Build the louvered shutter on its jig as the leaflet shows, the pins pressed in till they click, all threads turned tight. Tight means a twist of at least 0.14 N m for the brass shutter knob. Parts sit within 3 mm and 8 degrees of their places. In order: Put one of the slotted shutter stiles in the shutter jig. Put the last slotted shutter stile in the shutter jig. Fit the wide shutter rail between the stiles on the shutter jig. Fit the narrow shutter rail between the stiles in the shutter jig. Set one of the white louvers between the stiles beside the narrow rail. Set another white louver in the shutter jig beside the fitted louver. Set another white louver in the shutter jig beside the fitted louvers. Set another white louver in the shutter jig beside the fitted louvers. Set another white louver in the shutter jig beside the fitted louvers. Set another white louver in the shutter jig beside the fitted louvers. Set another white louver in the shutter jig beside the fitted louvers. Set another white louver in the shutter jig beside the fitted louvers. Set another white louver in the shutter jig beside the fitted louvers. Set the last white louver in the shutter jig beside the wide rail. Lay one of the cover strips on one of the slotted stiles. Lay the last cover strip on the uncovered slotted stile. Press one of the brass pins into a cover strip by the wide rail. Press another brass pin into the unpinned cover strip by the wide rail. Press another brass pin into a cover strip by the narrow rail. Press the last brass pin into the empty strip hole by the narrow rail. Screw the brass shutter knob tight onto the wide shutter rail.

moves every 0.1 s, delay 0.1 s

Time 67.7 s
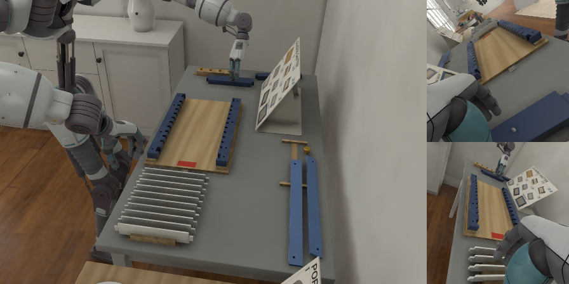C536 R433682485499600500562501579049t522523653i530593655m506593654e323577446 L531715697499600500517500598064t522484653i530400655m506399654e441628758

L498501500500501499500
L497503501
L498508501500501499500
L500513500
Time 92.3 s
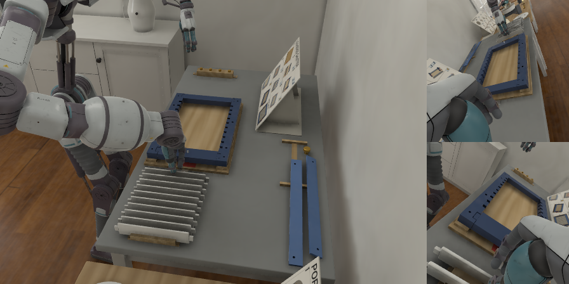C536 R468713511499600494518506598012t521542653i530574654m506574654e380608440 L472681703501600500470500595050t522477653i529407655m506407654e390564779

R500508500
R499506500
hold
hold
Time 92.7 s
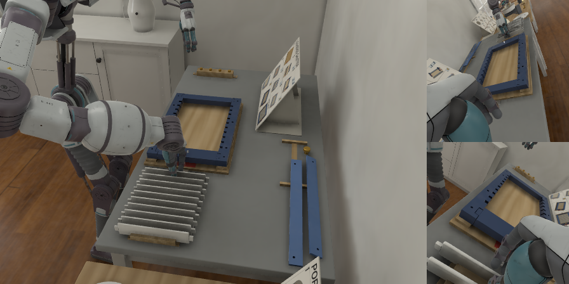C536 R468717511499600494518506598012t521542653i530574654m506574654e381609441 L472681703501600500470500595050t522477653i529407655m506407654e390564779

hold
hold
hold
Rt500504499i500498500m500497500
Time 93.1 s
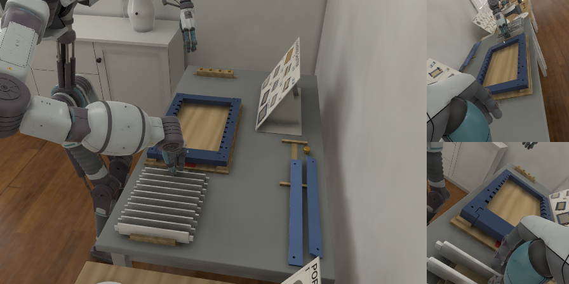C536 R468717511499600494518506598012t521542653i530574654m506574654e381609441 L472681703501600500470500595050t522477653i529407655m506407654e390564779

Rt500506499i500497500m500495500
Rt500505500i500497500
Rt500501500i500496500m500495500
Rt500498500m500495500
